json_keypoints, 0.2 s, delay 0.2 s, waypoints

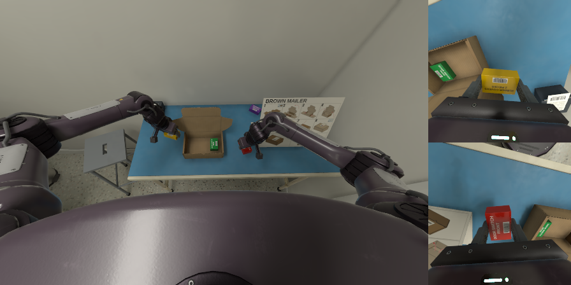R 471 -178 103, 20 6 -98, -27 96 0, 46. L 540 220 139, 20 -7 -98, 35 94 0, 71. Base. Camera 121 -1 798, 48 -1 -88, -2 -100 0
{"right": {"points": [447.1, -185.3, 220.9, 479.4, -209.8, 103.3, 461.7, -146.7, 103.6]}, "left": {"points": [516.1, 228.2, 256.8, 555.5, 262.8, 139.7, 523.9, 177.3, 139.3]}, "base": [0.0, 0.0, 0.000]}

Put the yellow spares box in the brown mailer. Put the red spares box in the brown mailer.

{"right": {"points": [460.3, -135.9, 229.2, 490.0, -157.4, 111.7, 478.1, -103.0, 111.9]}, "left": {"points": [516.9, 175.3, 259.3, 549.6, 210.5, 142.1, 532.9, 130.8, 141.8]}, "base": [0.3, 0.1, 0.000]}
